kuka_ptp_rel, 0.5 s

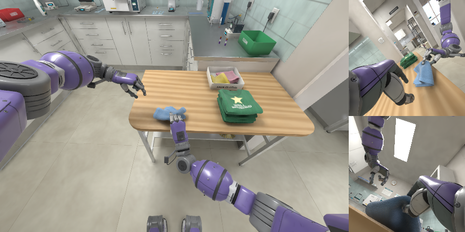R joints 37 17 -58 83 63 55 -47, 510 14 864, 95 24 -20, 20 5 98, 1, tips 15 37 123, 16 60 125, 6 45 63, -10 43 56. L joints 110 28 -122 33 -1 78 71, 605 172 919, 0 -38 -93, 0 93 -38, 20, tips 15 -22 124, 16 -71 125, 6 -44 74, -10 -40 66. Torso joints 434. Base. Head 0 52. Camera 161 0 1310, 62 0 -78, 0 -100 0

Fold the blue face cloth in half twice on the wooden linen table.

R: PTP_REL {A1 -2.37, A2 0.59, A3 -1.08, A4 -0.66, A5 -2.10, A6 2.86, A7 1.31}
R: GRIP(0.0)
L: GRIP(20.3)
